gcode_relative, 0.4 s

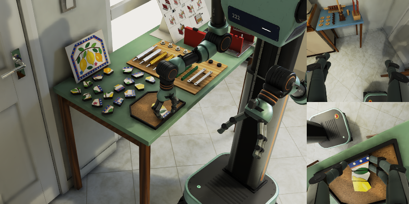R 325 -226 28, -3 0 -100, 98 -21 -3, 51, tips 0 -34 145, 12 34 146, -12 34 147. L 470 250 298, 71 1 -70, -6 -100 -7, 126, tips 0 75 145, 12 -74 147, -12 -74 147. Base. Camera 1242 687 1130, -53 -57 -63, -75 67 2

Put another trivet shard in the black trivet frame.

T1 G91 G1 X0.4 Y-1.2 Z8.4 A0.1 B-0.3 C0.0 S66.5
T1 M100 (thumb) 0.0 -11.4 -0.2
T1 M100 (index) 0.0 7.2 0.0
T1 M100 (middle) 0.0 8.6 0.0
